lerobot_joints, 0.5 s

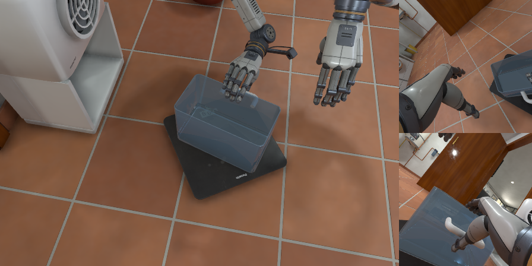R joints -13 8 -52 61 72 75 -46, 320 -96 161, 75 -19 -63, 61 -16 78, 96, tips 15 -13 123, 21 104 124, 4 102 125, -12 100 122, -28 102 103. L joints 6 14 -34 130 -7 -97 35, 371 72 339, 0 0 -100, -100 0 0, 96, tips 15 12 123, 21 -106 124, 4 -106 125, -13 -107 122, -28 -104 102. Torso joints 59. Camera 893 -107 920, -50 -9 -86, -18 98 0
{"right_j1.pos": -12.7, "right_j2.pos": 8.3, "right_j3.pos": -52.4, "right_j4.pos": 61.4, "right_j5.pos": 71.9, "right_j6.pos": 75.2, "right_j7.pos": -45.9, "right_grip.pos": 100, "right_thumb_x.pos": 15.5, "right_thumb_y.pos": -13.2, "right_thumb_z.pos": 122.7, "right_index_x.pos": 21.0, "right_index_y.pos": 103.6, "right_index_z.pos": 124.3, "right_middle_x.pos": 3.5, "right_middle_y.pos": 101.5, "right_middle_z.pos": 125.0, "right_ring_x.pos": -12.2, "right_ring_y.pos": 100.0, "right_ring_z.pos": 122.4, "right_little_x.pos": -28.0, "right_little_y.pos": 102.4, "right_little_z.pos": 103.3, "left_j1.pos": 5.9, "left_j2.pos": 13.8, "left_j3.pos": -34.0, "left_j4.pos": 130.1, "left_j5.pos": -6.9, "left_j6.pos": -96.9, "left_j7.pos": 35.0, "left_grip.pos": 100, "left_thumb_x.pos": 15.1, "left_thumb_y.pos": 12.0, "left_thumb_z.pos": 123.1, "left_index_x.pos": 21.1, "left_index_y.pos": -105.7, "left_index_z.pos": 124.2, "left_middle_x.pos": 4.0, "left_middle_y.pos": -106.2, "left_middle_z.pos": 125.3, "left_ring_x.pos": -12.6, "left_ring_y.pos": -106.9, "left_ring_z.pos": 121.5, "left_little_x.pos": -28.2, "left_little_y.pos": -104.4, "left_little_z.pos": 102.2, "t1.pos": 58.9}

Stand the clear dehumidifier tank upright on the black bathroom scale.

{"right_j1.pos": -16.7, "right_j2.pos": 9.6, "right_j3.pos": -52.8, "right_j4.pos": 67.1, "right_j5.pos": 70.9, "right_j6.pos": 76.4, "right_j7.pos": -48.7, "right_grip.pos": 100, "right_thumb_x.pos": 15.5, "right_thumb_y.pos": -12.8, "right_thumb_z.pos": 122.5, "right_index_x.pos": 20.8, "right_index_y.pos": 105.7, "right_index_z.pos": 124.3, "right_middle_x.pos": 4.0, "right_middle_y.pos": 107.0, "right_middle_z.pos": 125.5, "right_ring_x.pos": -12.5, "right_ring_y.pos": 107.0, "right_ring_z.pos": 121.7, "right_little_x.pos": -27.9, "right_little_y.pos": 104.4, "right_little_z.pos": 102.5, "left_j1.pos": 5.9, "left_j2.pos": 13.8, "left_j3.pos": -34.0, "left_j4.pos": 130.1, "left_j5.pos": -6.9, "left_j6.pos": -97.0, "left_j7.pos": 35.0, "left_grip.pos": 100, "left_thumb_x.pos": 15.1, "left_thumb_y.pos": 12.0, "left_thumb_z.pos": 123.1, "left_index_x.pos": 21.1, "left_index_y.pos": -105.6, "left_index_z.pos": 124.2, "left_middle_x.pos": 4.0, "left_middle_y.pos": -106.2, "left_middle_z.pos": 125.3, "left_ring_x.pos": -12.6, "left_ring_y.pos": -106.9, "left_ring_z.pos": 121.5, "left_little_x.pos": -28.2, "left_little_y.pos": -104.4, "left_little_z.pos": 102.2, "t1.pos": 58.9}
